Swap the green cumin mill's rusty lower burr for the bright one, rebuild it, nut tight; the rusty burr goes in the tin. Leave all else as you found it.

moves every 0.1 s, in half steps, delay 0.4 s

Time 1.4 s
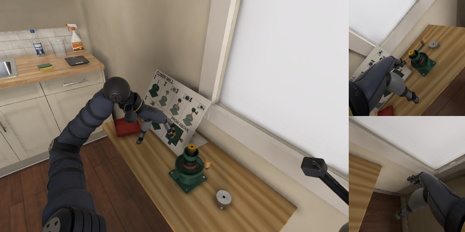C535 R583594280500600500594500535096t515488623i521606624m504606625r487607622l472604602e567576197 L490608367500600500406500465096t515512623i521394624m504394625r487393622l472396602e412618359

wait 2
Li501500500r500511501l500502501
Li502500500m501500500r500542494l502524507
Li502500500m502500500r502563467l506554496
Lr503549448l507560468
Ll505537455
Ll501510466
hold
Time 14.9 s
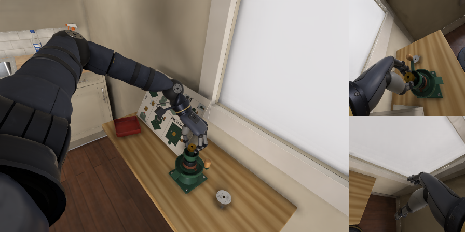C535 R583527281500600500594500535096t515488623i521606624m504606625r487607622l472604602e567509197 L523619369500600500415500553022t516472624i524435626m506436625r490457556l478458551e436536368

hold
hold
L496500497500472502500
L497500494500442502500e444554485
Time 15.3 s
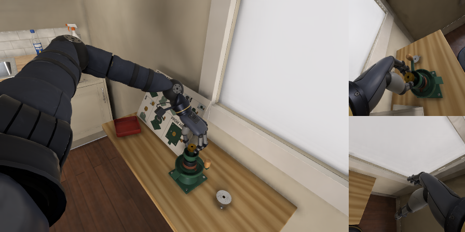C535 R584527281500600500594500535096t515488623i521606624m504606625r487607622l472604602e567510197 L523619369500600500415500553022t516472624i524435626m506437625r490457556l478458551e434539368

L497500494502432500500
L497500494502432500500
L497500494502432500500e465546480
L497500494502428502500e477558481
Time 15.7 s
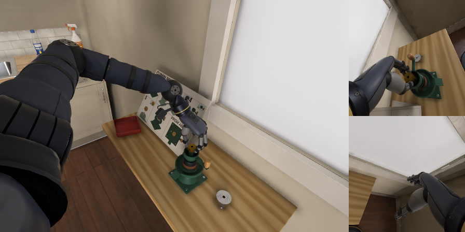C535 R584527281500600500594500535096t515488623i521606624m504606625r487607622l472604602e567510197 L523619369499600499406500534022t515473624i524435626m506437625r490457556l478458551e428545367

L499500496502424502500e489570481
L499500496502420500500
L499500496502414500500e528542500
L500500498502408502500
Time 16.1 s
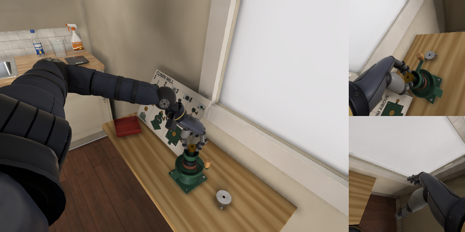C535 R584527281500600500594500535096t515488623i521606624m504606625r487607622l472604602e567510197 L523619369499600499402499482022t514473624i524435626m506436625r490457556l478458551e420556362

L502500498502406502500
L502500498502408502500
L502500498502408502500
L502498498502422502500
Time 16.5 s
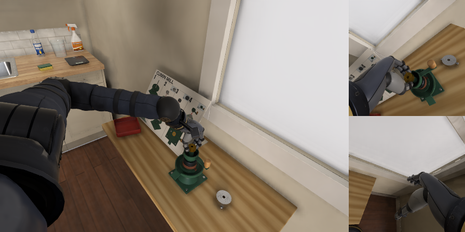C535 R583527281500600500594500535096t515488623i521606624m504606625r487607622l472604602e567510197 L523619369500600499432499426022t515473624i524435626m506436625r490457556l478458551e425568361

L504498497502444502500
L504500499500458502500e547518492
L506498497500462500500e540460529
L504498499502462502500e535416554
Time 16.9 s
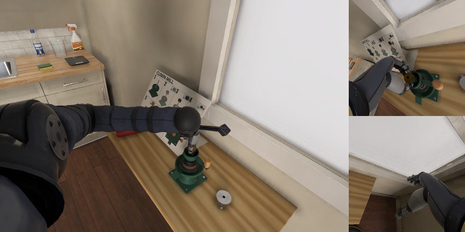C535 R583527281500600500594500535096t515488623i521606624m504606625r487607622l472604602e567510197 L523619368501600499486499401022t515473624i524435626m506436625r490457556l478458551e438583358

L502500502502474502500e523432539
L502498502
hold
Lt507479493i497516495
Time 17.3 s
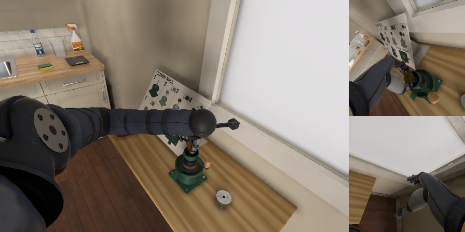C535 R583527281500600500594500535096t515488623i521606624m504606625r487607622l472604602e567510197 L523619368501600500518500402022t513472624i524435626m506435625r490457556l478458551e449586358

L500500500500500500500
hold
hold
hold
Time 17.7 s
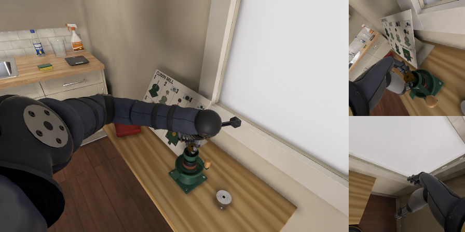C535 R583527280500600500594500535096t515488623i521606624m504606625r487607622l472604602e567510197 L523619368500600500526500404022t514472624i524435626m506436625r490457556l478458551e452577363

Lt505480494i498515495
L502500502500508502500t502490498i499507498m500504499
L504500501500520502500t500501500i499500500m500499500
L504500501500544500500t500501500i500498500m500498500
L502500502500566500500t500502500i500497500m500497500
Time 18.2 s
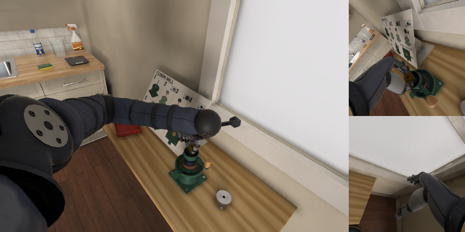C535 R583527281500600500594500535096t515488623i521606624m504606625r487607622l472604602e567510197 L523619368500600500527500404022t515472624i524434626m506436625r490457556l478458551e451577363

L500498502500588500500t500503500i500497500m500497500
L500498500500604500500t500505500i500494500m500495500r500502502l500501502
L498498498500610500500t500505500i500496500r500501504l500501503
L496498499500608500500t500503500r500503504l501502505
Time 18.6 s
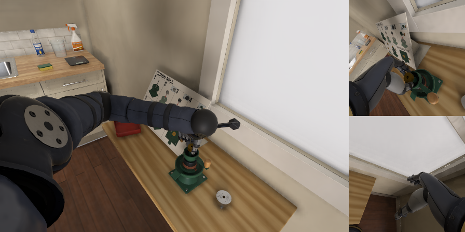C535 R583527280500600500594500535096t515488623i521606624m504606625r487607622l472604602e567510197 L523619368500600500504500400027t515474624i524432626m506433626r490457556l478458551e444570365

L498498500500592498500t500500501i500500499r500501506l500501503
L498498502500576498500t500499500r500501503l501502503
L498500502500568500500r500500502l501501503
L501500504500562500500r500500502l501501503
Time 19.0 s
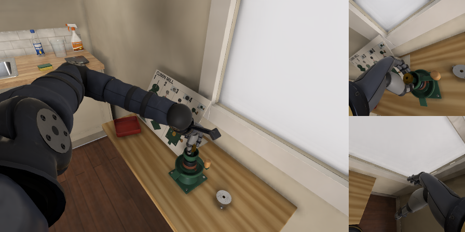C535 R583527280500600500594500535096t515488623i521606624m504606625r487607622l472604602e567510197 L523619368499600500433499425037t515479624i524427626m506428626r490458559l478459553e430545367

L501498504500554498500
L498498502500550498500r500500502
L498500502500548500500r500500502l500500501
L500500500500550500500
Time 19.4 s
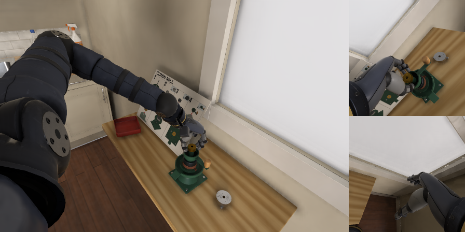C535 R584527280500600500594500535096t515488623i521606624m504606625r487607622l472604602e567510197 L523620368499600500404499473036t515479624i524427625m506428626r490460563l479461558e428535366

L502500500500560500500
L502500498500568500500
L500500498500572500500
L500500500500586500500
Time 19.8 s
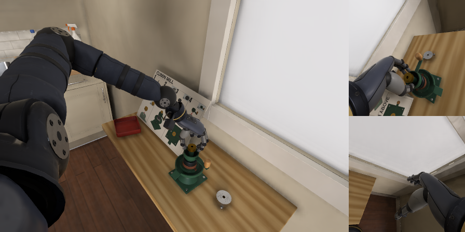C535 R583527280500600500594500535096t515488623i521606624m504606625r487607622l472604602e567510197 L523619369499600500401499511036t515479624i524427625m506428626r490460566l479461559e429537367

L500500500500602500500
L500500498500610502500
L500500500500610502500
L502500500500610502500e608540494
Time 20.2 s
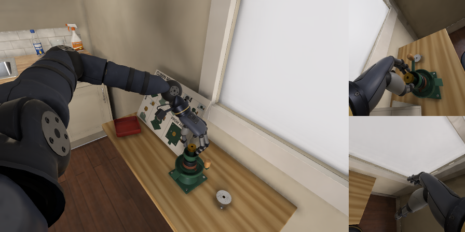C535 R583527281500600500594500535096t515488623i521606624m504606625r487607622l472604602e567510197 L523619368500600501419500558036t515479624i524427625m506428626r490460566l479461560e433553367

L502500498502612502500e599502499
L500500500502612502500e587476503
L498498502502610502500e571460505
L498498502504608501500e557448507
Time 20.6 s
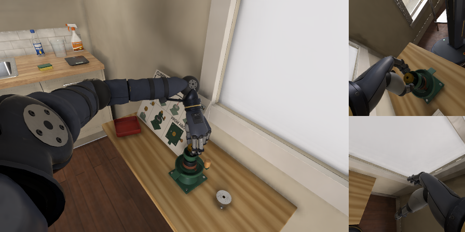C535 R583527281500600500594500535096t515488623i521606624m504606625r487607622l472604602e567510197 L523619368501600499487501599036t515479624i524427625m506428626r490460566l479461560e453570366

L498500502504600501500e539450505
L498500500500564502500e525466503
L498500500500524502500
hold
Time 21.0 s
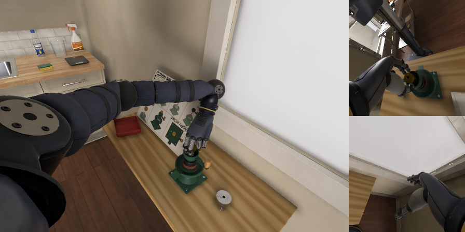C535 R583527280500600500594500535096t515488623i521606624m504606625r487607622l472604602e567510197 L523619368501600499565500576036t515479624i524427625m506428626r490460566l479461560e469562367

hold
hold
hold
Lt500496500i500504500m501506499
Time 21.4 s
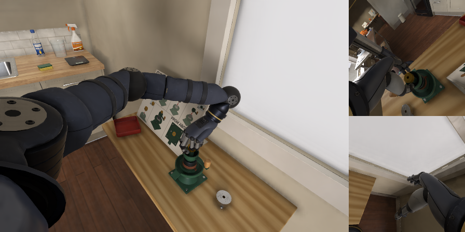C535 R583527280500600500594500535096t515488623i521606624m504606625r487607622l472604602e567510197 L523619368500600500589500545036t515479624i524427625m506428626r490460566l479461560e472558367

hold
Lt500496500i500504500m500505500
Lt500496500i500504500m500504500
Lt500501500i500504500m500499500
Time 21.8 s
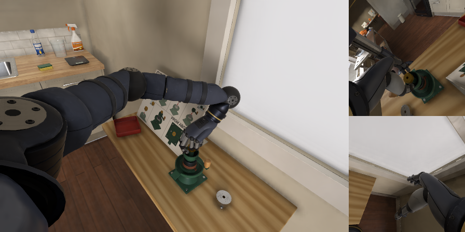C535 R583527281500600500594500535096t515488623i521606624m504606625r487607622l472604602e567510197 L523619368500600500589500546036t515479624i524427625m506428626r490460566l479461560e472558367

Li500504500m500499500
Li499504500
Lt500497500i499500500m500502500
Lt500492499i499502499m500504499r500500498l500499498
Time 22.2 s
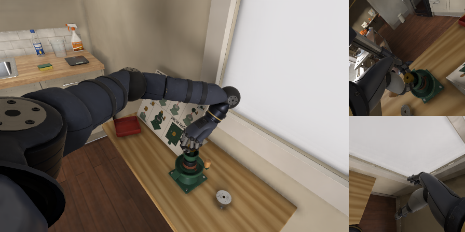C535 R583527281500600500594500535096t515488623i521606624m504606625r487607622l472604602e567510197 L523619368500600500589500546027t515475624i524433625m506434625r490460566l479461560e472558367

Lr500500497l501500497
L502500500500482500500t500493498i500503499l501500497e500492502
L502500498500446498500t501492498i500504499m500504498r500500497l501500497
L500500498500416498500t501491498i499505499m499505498r500500497e469492508
L500500498500400500500t501491498m499506498r500500497l500500498
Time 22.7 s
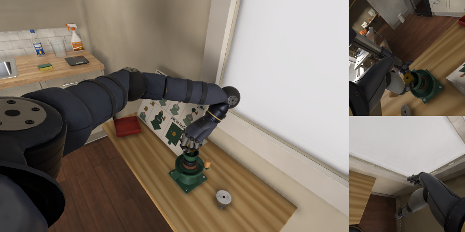C535 R583527281500600500594500535096t515488623i521606624m504606625r487607622l472604602e567510197 L523619368500600500589500546025t515474624i524435625m507434625r490460564l479461558e472558367

L500500500500392500500t501490498i499505499r500500497l500500498
L500500500500390498500t501489498i499506499l500500498
L500500500500390498500t501488497m500506498r500499497l500499498
L500500500500390498500t501487497i499507498m500507498
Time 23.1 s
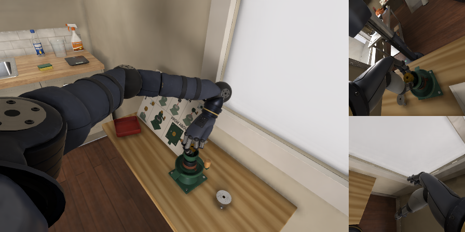C535 R583527281500600500594500535096t515488623i521606624m504606625r487607622l472604602e567510197 L523619368500600501551500586024t515474624i524435625m506434625r491460561l479461555e466556368

L500500500500390498500t501485496l500499499
L500500500500390498500r499499499l500499499
L500500500500398498500
L500500500500412500500r499499499l500499499
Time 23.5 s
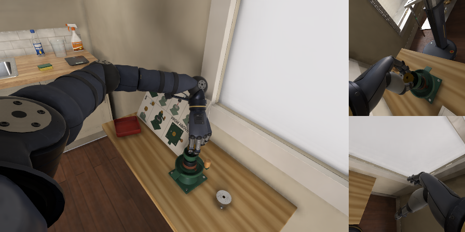C535 R583527280500600500594500535096t515488623i521606624m504606625r487607622l472604602e567510197 L523619368500600500471499596023t515473624i524435625m506434625r491459557l479460552e448553370

L500500502500422500500
L500500502502430500500
L500500500502436500500
L500500500500442498500
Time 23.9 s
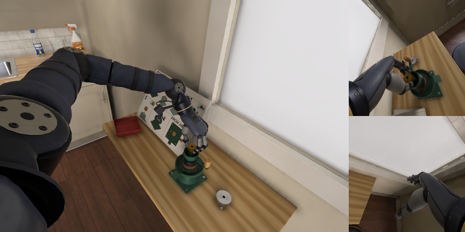C535 R583527280500600500594500535096t515488623i521606624m504606625r487607622l472604602e567510197 L523619368499600500413499549023t515473624i524435625m506434625r490458556l478459551e431544367

L500500500500444498500
L500500500500442500500
L500500500500440500500
L500500500500438500500
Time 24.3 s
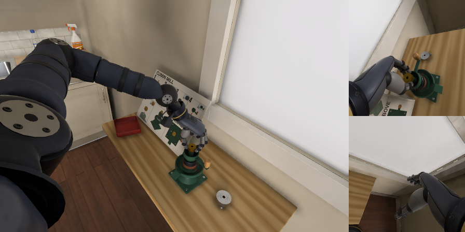C535 R583527280500600500594500535096t515488623i521606624m504606625r487607622l472604602e567510197 L523619368500600500400500503023t515473624i524435625m506434625r490458556l478458551e426540366

L500500500500436500500
L500500502500420500500
L500500502500400500500
L500500502500390500500e577552516
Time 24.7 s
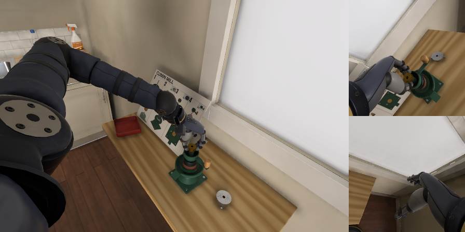C535 R583527280500600500594500535096t515488623i521606624m504606625r487607622l472604602e567510197 L523619368500600500408500460023t514473624i524435625m506434625r490458556l478458551e426540366

L500500502500388500500
L500500500500388502500e600550507
L500500500500394502500
L500500500500432502500t503486496m500508497r500499500
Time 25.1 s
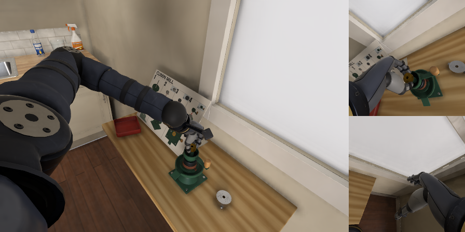C535 R583527280500600500594500535096t515488623i521606624m504606625r487607622l472604602e567510197 L523619368501600500456500410023t515473624i524435625m506434625r490458556l478458551e437549369

L498500500500474502500
hold
hold
hold
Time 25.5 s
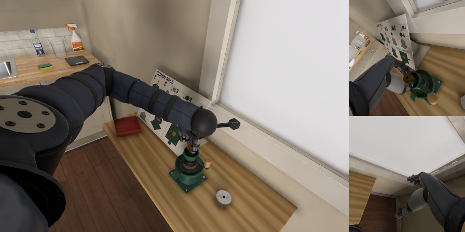C535 R584527281500600500594500535096t515488623i521606624m504606625r487607622l472604602e567509197 L523619368501600501524500403023t514473624i524436625m506434625r490458556l478458551e454558369

hold
L500500500498508500500t501492498i499504499m500504498
L500500498498520500500t500499500i500501500m500501500
L500500498500542500500t500501500i500499500m500499500
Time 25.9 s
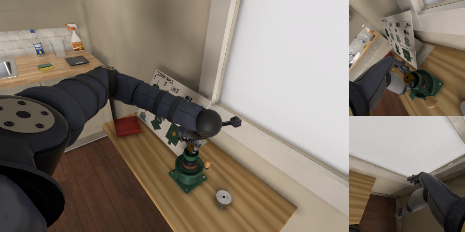C535 R583527280500600500594500535096t515488623i521606624m504606625r487607622l472604602e567509197 L523619368500600501526501403023t516473624i524436625m507435625r490457556l478458551e455558369

L500500500500564500500t500502500i500497500m500497500
L500500500500586500500t499503500i500496500m500496500
L498500498500602500500t499503500i500496500m500496500
L498498498500610498500t499503500
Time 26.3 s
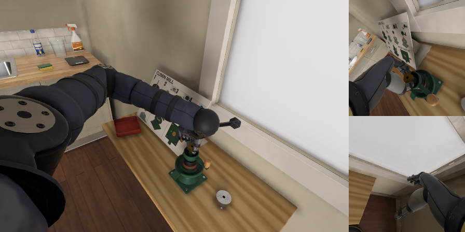C535 R583527281500600500594500535096t515488623i521606624m504606625r487607622l472604602e567509197 L523619368500600500510500400026t516475624i524435625m507434625r490457556l478458551e451556369

L498498500500608498500t499501500i500498500m500498500r500501504l500501501
L498498500498594498500i500498500l501502505
L500500500498578498500r500503504l500501504
L502500500500568498500r500501505l500501503
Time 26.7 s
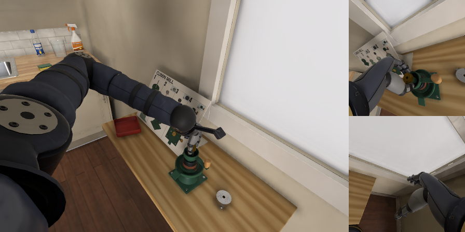C535 R583527280500600500594500535096t515488623i521606624m504606625r487607622l472604602e567509197 L523619368499600500442500419034t516478624i524430625m507429625r490457556l478458551e434547368

L502500500500562498500r500501505l500500502
L500498502500558500500r500499503
L498498502500558500500r500500502l501500502
L500500500500558498500
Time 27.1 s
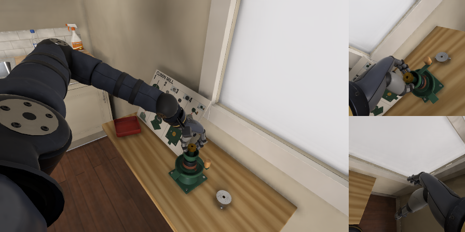C535 R583527280500600500594500535096t515488623i521606624m504606625r487607622l472604602e567509197 L523619368499600500405499468035t515479624i524428625m507428625r490460562l478460555e426540366

L502500500500560498500r500500501l500500502
L500500500500566500500
L502498498498570500500l500500501
L502498498500580500500
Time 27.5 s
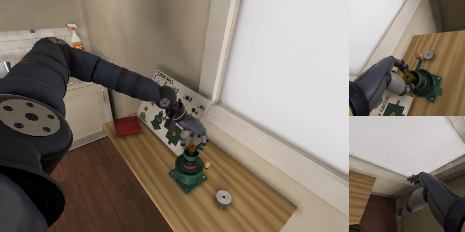C535 R583527280500600500594500535096t515488623i521606624m504606625r487607622l472604602e567509197 L523619368500600500401500511035t515479624i524428625m507428625r490460565l479460558e426540366

L500500498500596500500e567536516
L500500500500608500500l501501501
L502498500500612500500
L500502498500612502500
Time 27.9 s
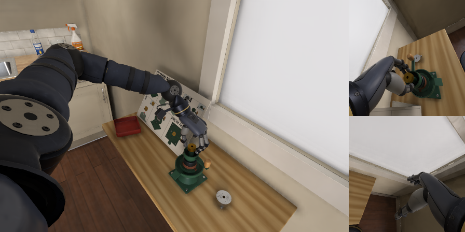C535 R583527280500600500594500535096t515488623i521606624m504606625r487607622l472604602e567509197 L523619368500600500415500553035t515479624i524428625m507428625r490460566l478460559e431544367

L500500500502610502500
L500500500502610502500e592516494
L500500500502610502500
L500500500502610502500
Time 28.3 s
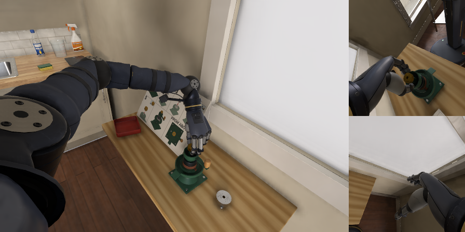C535 R583527281500600500594500535096t515488623i521606624m504606625r487607622l472604602e567510197 L523619368501600500479501598035t515478624i524428625m507428625r490460566l479461560e447552370

L500500500502610502500e551498491
L500500502502582502500
L498500502504538501500
L498502500
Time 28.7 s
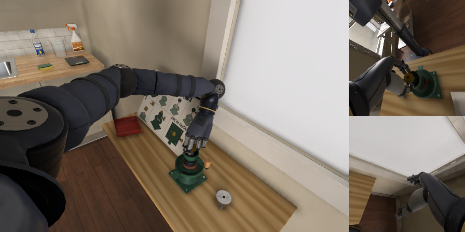C535 R583527280500600500594500535096t515488623i521606624m504606625r487607622l472604602e567509197 L523619368501600499566500575035t515478624i524428625m507428625r490460566l479461560e468557368

hold
hold
hold
Lt500495500i500505500m500505500
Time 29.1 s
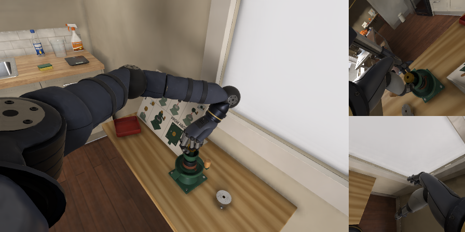C535 R584527280500600500594500535096t515488623i521606624m504606625r487607622l472604602e567510197 L523619368500600500589500546035t515478624i524428625m507428625r490460566l479461560e472556367

hold
Lt500495500i500505500m500505500
Lt500496500i500502500m500505500
Lt500497499m500502499
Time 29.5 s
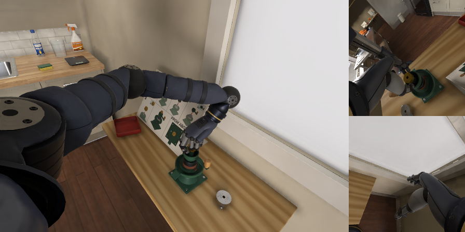C535 R583527281500600500594500535096t515488623i521606624m504606625r487607622l472604602e567510197 L523619368500600500589500546033t515477624i524429625m507429625r490460566l479461560e472556367

Lt501491498i499504499m500504498r500500498l500499498
Lt501486496i499507498m499506497r500500497l501500497
Lt501488497i499506498r500500497l501500497
L500498500500492500500t501487497i499507498m500507498r500500497l501500497
L500498500500458500500r500500497e492496503
L498500500500422500500i499508498r500500497l500500498
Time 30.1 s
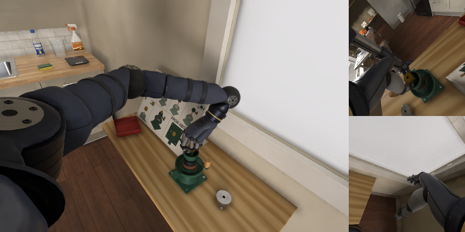C535 R583527280500600500594500535096t515488623i521606624m504606625r487607622l472604602e567510197 L523619368500600500589500546025t515473624i524433625m507433625r490460565l479461559e472556367

L498500500500402500500t502486496r500500497l500500498
L498500500500394500500l500500498
L498500500500390498500t503485496r500499497l500499498
L498498500500388498500e414478509
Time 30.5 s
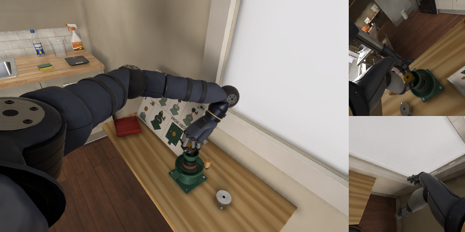C535 R584527280500600500594500535096t515488623i521606624m504606625r487607622l472604602e567510197 L523619368500600501577500564023t514472624i524433625m507434625r490460561l479461555e470556368

L498498500500388498500
L498500498500388498500t504486496i498508498r500499499l500499499
L498500498500390498500
L500498498500394498500
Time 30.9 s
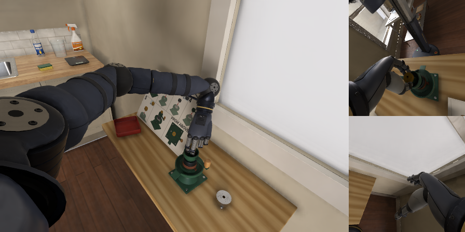C535 R583527281500600500594500535096t515488623i521606624m504606625r487607622l472604602e567510197 L523619368500600501508499600023t514472624i524434625m507434625r490459558l479460552e455554370

L500498498500404498500r499499499l500499499
L500500498500416498500
L500500498500426500500
L500500498500434500500
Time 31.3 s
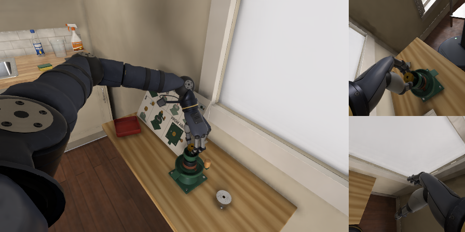C535 R583527281500600500594500535096t515488623i521606624m504606625r487607622l472604602e567510197 L523619369499600500432499573023t514472624i524434625m507434625r490458557l478459551e435547368

L500500498500440498500
L500500498500444498500
L500500498500444500500
L500500498500440502500
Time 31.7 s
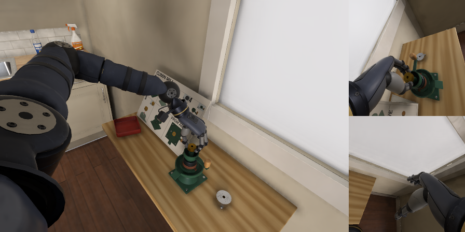C535 R583527280500600500594500535096t515488623i521606624m504606625r487607622l472604602e567510197 L523619369499600500402499521023t515472624i524434625m507435625r490458556l478458551e427541366

L502500498500438500500
L502500498500438500500
L502500498500426500500
L502500498500408500500
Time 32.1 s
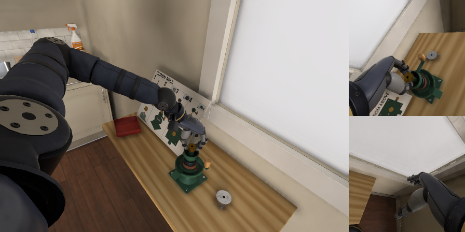C535 R583527281500600500594500535096t515488623i521606624m504606625r487607622l472604602e567510197 L523619369500600500402500478023t514472624i524434625m507435625r490458556l478458551e425540366

L502498500500394500500
L502500500500390502500e589546517
L502500500500388502500t504485496m499506498r500499500
L502498500501390504500
